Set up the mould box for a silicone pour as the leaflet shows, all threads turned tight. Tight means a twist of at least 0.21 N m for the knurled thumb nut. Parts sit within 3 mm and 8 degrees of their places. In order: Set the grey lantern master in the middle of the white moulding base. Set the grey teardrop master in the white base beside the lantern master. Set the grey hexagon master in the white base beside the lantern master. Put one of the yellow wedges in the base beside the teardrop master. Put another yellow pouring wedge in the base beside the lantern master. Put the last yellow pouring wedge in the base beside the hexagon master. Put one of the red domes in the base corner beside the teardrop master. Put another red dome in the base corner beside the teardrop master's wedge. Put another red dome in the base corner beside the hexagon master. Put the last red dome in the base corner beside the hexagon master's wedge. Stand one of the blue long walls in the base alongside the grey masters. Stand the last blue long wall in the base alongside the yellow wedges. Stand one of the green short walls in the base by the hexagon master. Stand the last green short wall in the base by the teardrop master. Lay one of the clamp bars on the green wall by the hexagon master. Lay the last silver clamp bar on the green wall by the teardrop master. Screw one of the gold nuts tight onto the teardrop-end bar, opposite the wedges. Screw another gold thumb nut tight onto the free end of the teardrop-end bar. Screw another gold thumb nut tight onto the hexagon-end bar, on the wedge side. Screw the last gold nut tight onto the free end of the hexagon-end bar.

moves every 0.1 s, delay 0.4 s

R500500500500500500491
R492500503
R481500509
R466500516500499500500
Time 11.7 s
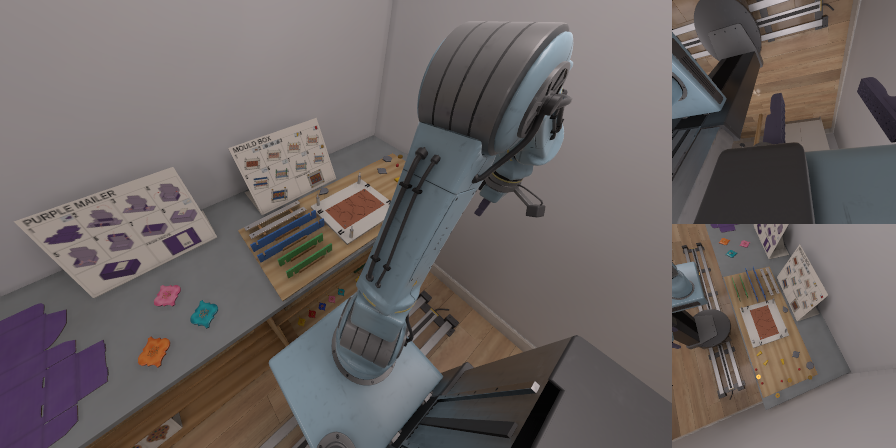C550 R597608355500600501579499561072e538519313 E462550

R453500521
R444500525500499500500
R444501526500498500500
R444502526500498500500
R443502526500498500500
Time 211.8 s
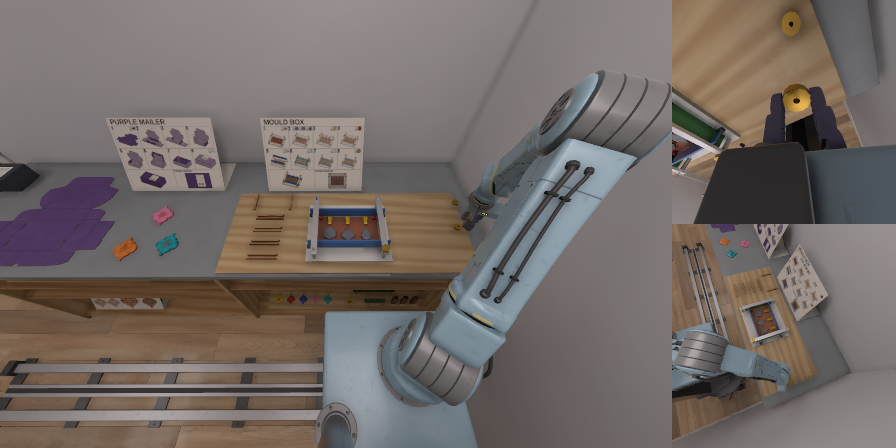C554 R609651372505599515596500472026e584537320 E500554

R442500527500451500500
R441501528500452500500
R444503526500457500500
R447507524500463501500
R452511522500469501500
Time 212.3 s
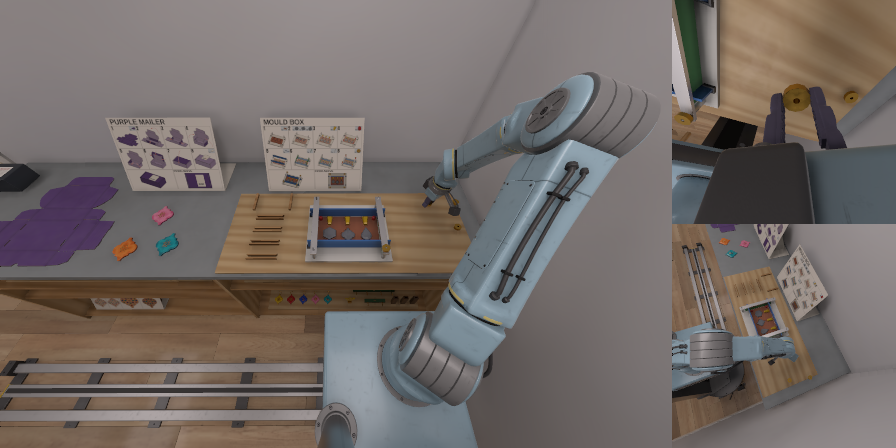C554 R578650387491599511578500563026e583540325 E500554

R469514515500479500500
R483515508501488500500
R494512503501495500500
R499507501
R500503500500500500500
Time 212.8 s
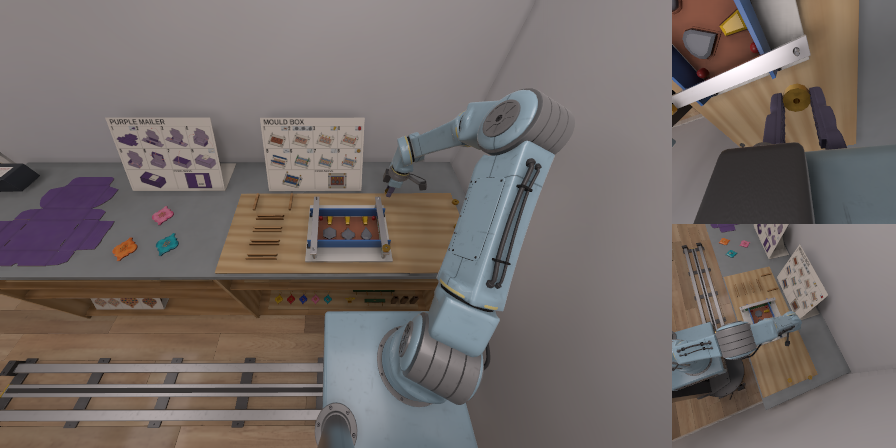C554 R548653400486599501511500599026e577551339 E500554

R500501500
hold
hold
R500501500
R500503499
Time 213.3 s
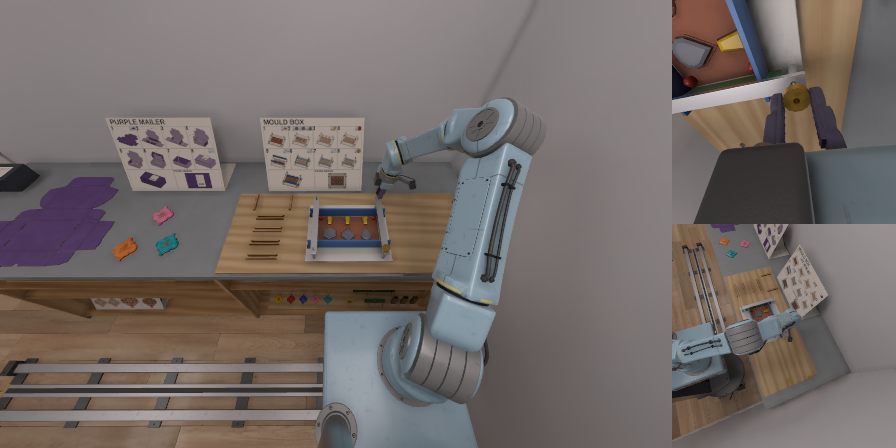C554 R544659402486599501500499600026e575556344 E500554

R500505499
R500505500
R500505500
R500506500
R500506500
R500505500
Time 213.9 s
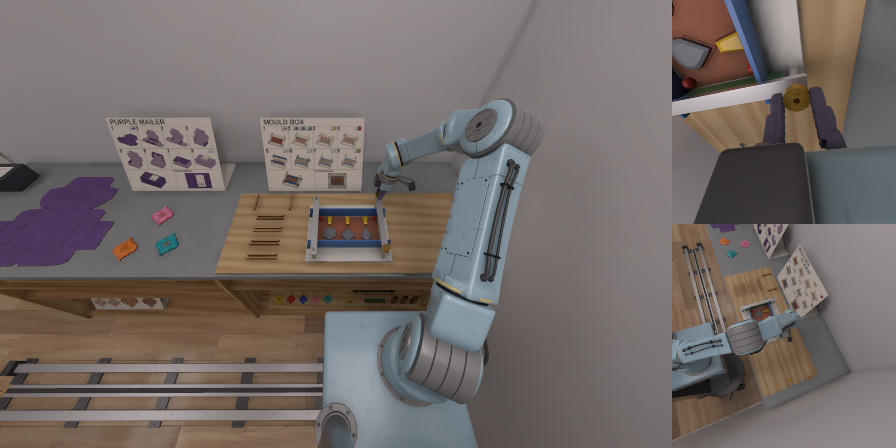C554 R544660402486599500500500600026e575557344 E500554

R500503500
R500502500
hold
hold
R500501500500500500510
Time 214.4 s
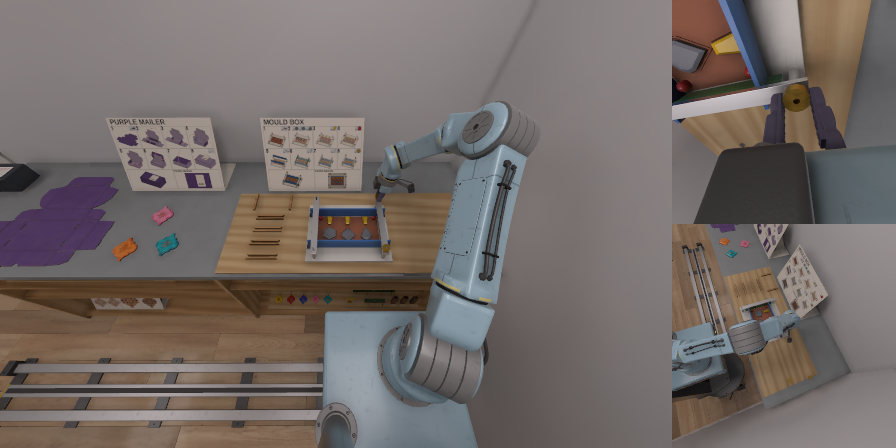C554 R544663402486599500500500600025e575558346 E500554

R500501500500500500508
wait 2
R500501500500500498500
R500500501500500495500
R499499501500500492500
R500499501500500491500
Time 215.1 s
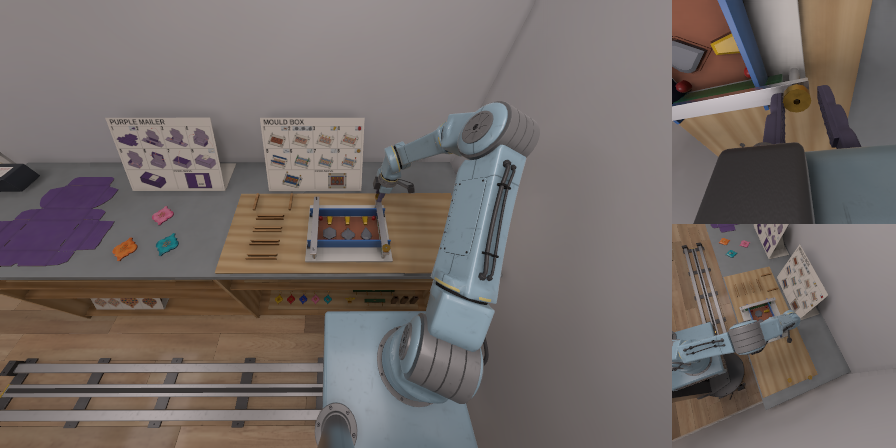C554 R544663402486599500500500600033e575558346 E500554

R500499501500500492500
hold
hold
hold
R499499501500500500486
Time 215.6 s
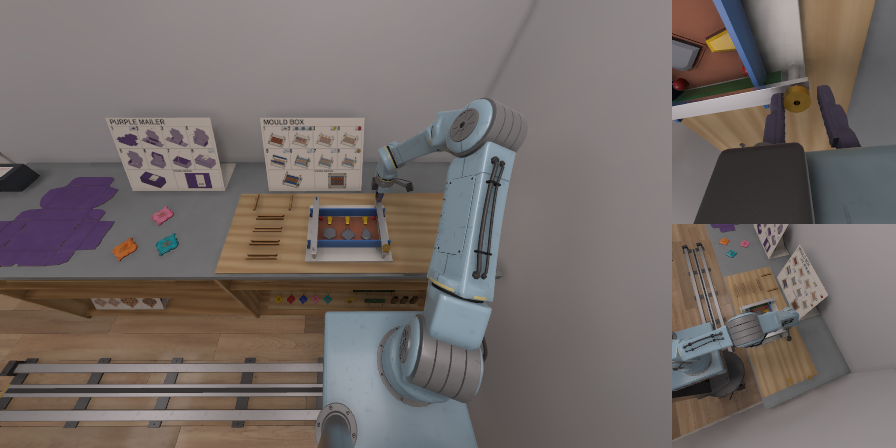C554 R544663402496600500500500600033e569557347 E500554

hold
hold
hold
hold
hold
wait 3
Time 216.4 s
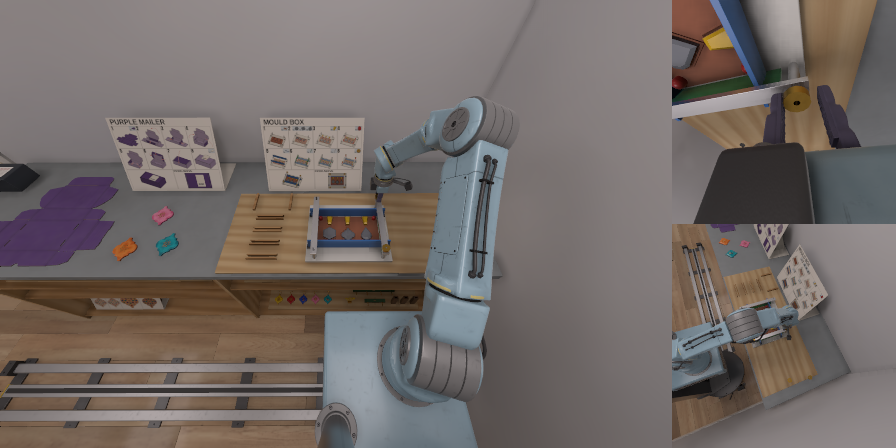C554 R544663402500600500500500600033e566556347 E500554

hold
R500500500501499500490
hold
hold
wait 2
R497500500500525500500
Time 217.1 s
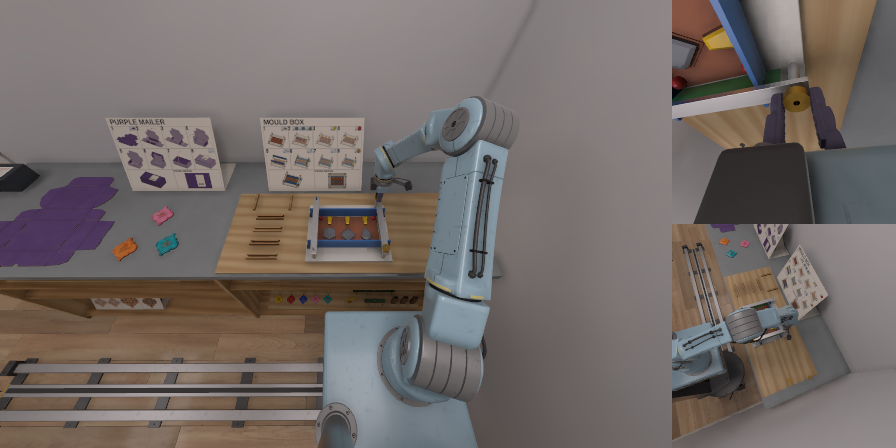C554 R544663402500600500500500600025e566556347 E500554

R495501501500549500500
R494501502500557500500
R495501503500557500500
R495501504500557500500
R496501505500559500500
R497501506500559500500
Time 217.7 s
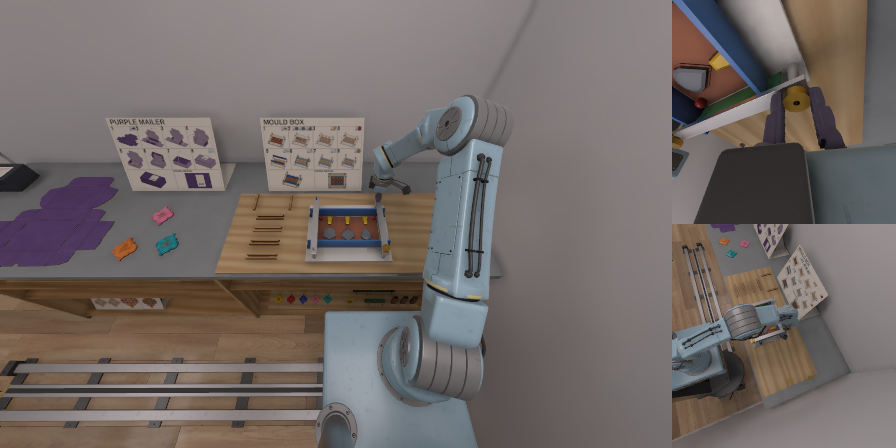C554 R543663403500600500535500594025e562555347 E500554

R499501506500559500500
R500501506500557500500
R501501505500557500500
R502501505500558500500
R503501504500558500500
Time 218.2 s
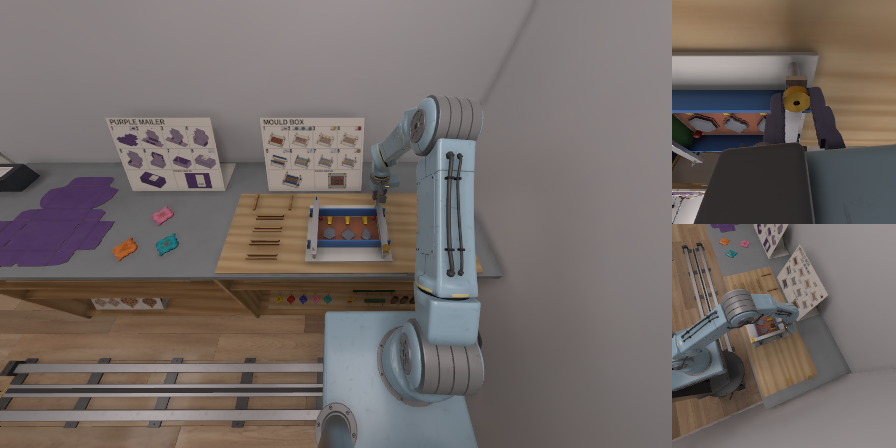C554 R540663405500600500599500511025e549555348 E500554

R504501503500558500500
R505501502500558500500
R505501501500557500500e483506501
R505501500500558500500e483506500
R505501498500558500500
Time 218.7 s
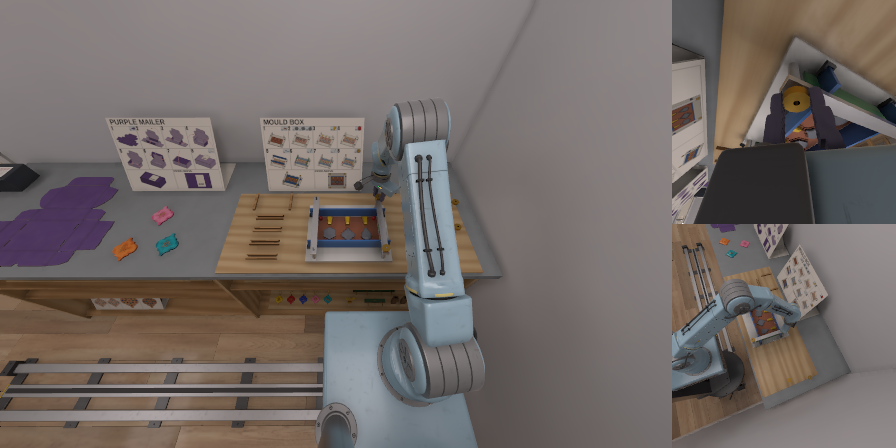C554 R542663408500600501555501416025e538557348 E500554

R504501497500558500500
R504501496500558500500
R503501495500559500500
R501501495500558500500
R500501494500558500500
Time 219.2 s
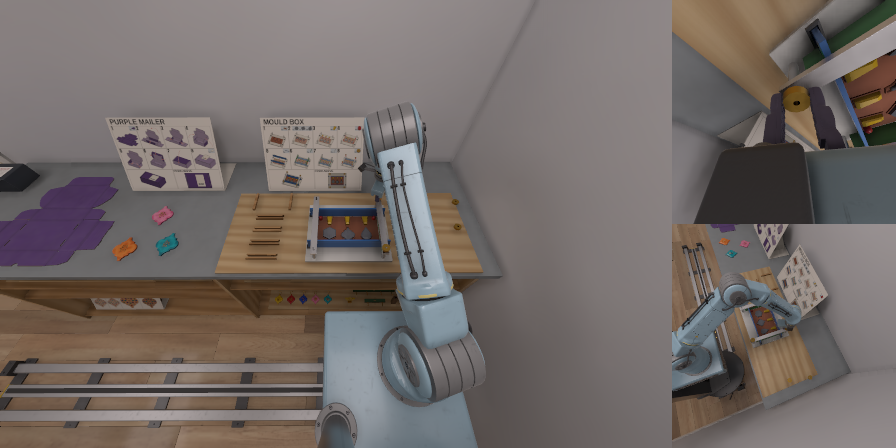C554 R545663408500600501450501414025e527560348 E500554

R499501494500558500500
R498501495500556500500
R498501496500544500500
R498501498500530500510
R499501499500516500508
